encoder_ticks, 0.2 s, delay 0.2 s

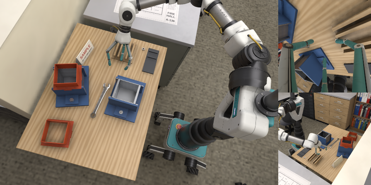R joints 97 53 -107 81 -61 65 -15, 607 -178 47, -2 45 -89, -84 -50 -23, 90, tips 0 -51 200, 45 26 200, -44 26 200. Torso joints 260. Base. Camera 421 319 987, 2 -37 -93, -95 -31 10
3153,2646,833,2964,1358,2784,1873,90,0,-51,200,45,26,200,-44,26,200,260,0,0,2048

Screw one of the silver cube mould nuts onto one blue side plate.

3145,2628,822,2971,1362,2758,1884,91,0,-52,200,46,27,200,-44,26,200,262,0,0,2048
